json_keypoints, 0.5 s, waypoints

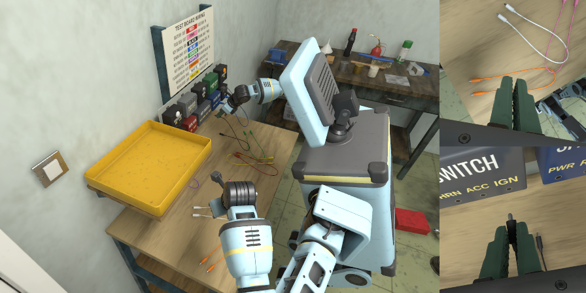R 682 -309 170, 62 2 -79, 3 -100 0, 11. L 352 299 276, 34 -28 -90, -64 -77 0, 4. Base. Camera 143 738 981, 34 -67 -66, -89 -46 1
{"right": {"points": [607.9, -311.1, 264.2, 681.5, -294.0, 169.7, 682.3, -324.6, 169.7]}, "left": {"points": [310.8, 333.2, 383.7, 344.2, 290.3, 276.1, 359.3, 308.4, 276.1]}, "base": [0.0, 0.0, 0.000]}

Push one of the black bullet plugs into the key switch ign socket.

{"right": {"points": [637.8, -315.9, 264.9, 711.5, -303.3, 170.5, 712.1, -323.3, 170.5]}, "left": {"points": [311.0, 333.2, 383.6, 343.3, 289.1, 276.0, 360.5, 309.7, 276.0]}, "base": [0.1, 0.0, 0.000]}
